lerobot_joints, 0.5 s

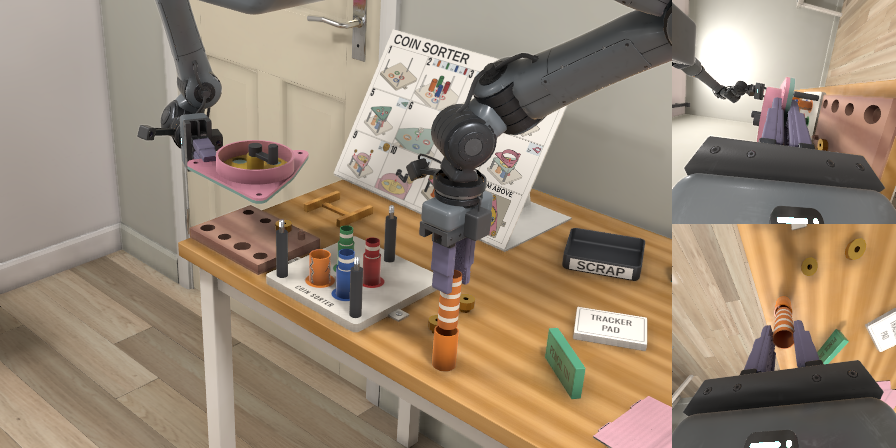R joints 61 58 -127 131 -44 -49 -122, 149 -249 129, 0 0 -100, 100 -1 0, 28. L joints 45 48 -126 59 -43 90 63, 169 309 127, -40 -92 -2, 0 2 -100, 9. Torso joints 693. Base. Camera -777 -927 770, 64 63 -44, 70 -71 2
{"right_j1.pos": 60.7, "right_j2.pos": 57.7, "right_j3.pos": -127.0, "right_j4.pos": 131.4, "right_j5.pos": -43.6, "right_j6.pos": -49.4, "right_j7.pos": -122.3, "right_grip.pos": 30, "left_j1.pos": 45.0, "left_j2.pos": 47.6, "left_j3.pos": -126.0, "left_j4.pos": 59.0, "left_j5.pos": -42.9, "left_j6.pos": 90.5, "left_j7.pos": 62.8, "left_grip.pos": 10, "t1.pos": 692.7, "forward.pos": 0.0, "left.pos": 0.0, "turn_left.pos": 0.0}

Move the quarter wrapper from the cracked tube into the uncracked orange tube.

{"right_j1.pos": 56.3, "right_j2.pos": 58.1, "right_j3.pos": -123.3, "right_j4.pos": 129.3, "right_j5.pos": -42.6, "right_j6.pos": -49.8, "right_j7.pos": -125.3, "right_grip.pos": 30, "left_j1.pos": 45.3, "left_j2.pos": 47.6, "left_j3.pos": -126.6, "left_j4.pos": 59.3, "left_j5.pos": -42.5, "left_j6.pos": 91.2, "left_j7.pos": 62.4, "left_grip.pos": 0, "t1.pos": 691.1, "forward.pos": 0.0, "left.pos": 0.1, "turn_left.pos": 0.0}
